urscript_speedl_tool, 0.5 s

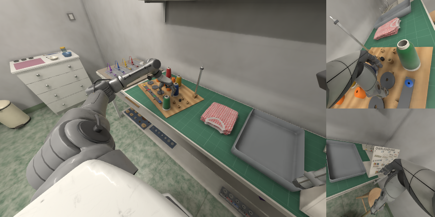R 311 231 46, 0 100 0, 99 0 -10, 104, tips 9 -10 133, 25 112 135, 7 113 135, -11 113 131. L 25 495 667, 0 100 0, -99 0 10, 67, tips 12 -9 134, 25 -93 135, 6 -93 135, -11 -44 71. Base. Camera 554, 0 70 71, 100 0 0

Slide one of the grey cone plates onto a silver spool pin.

speedl(in_tool([0.000, 0.000, 0.000, 0.00, 0.00, 0.00]), a=5) # right
rq_move(0) # right
set_thumb([0.000, 0.000, 0.000]) # right
set_index([0.000, 0.000, 0.000]) # right
set_middle([0.000, 0.000, 0.000]) # right
set_ring([0.000, 0.000, 0.000]) # right
speedl(in_tool([0.001, 0.001, 0.026, 0.00, 0.00, -0.01]), a=5) # left
rq_move(86) # left
set_thumb([0.000, -0.002, 0.000]) # left
set_index([0.000, -0.001, 0.000]) # left
set_middle([0.000, 0.002, 0.000]) # left
set_ring([0.000, 0.000, 0.000]) # left
set_base([0.000, 0.000, 0.000])
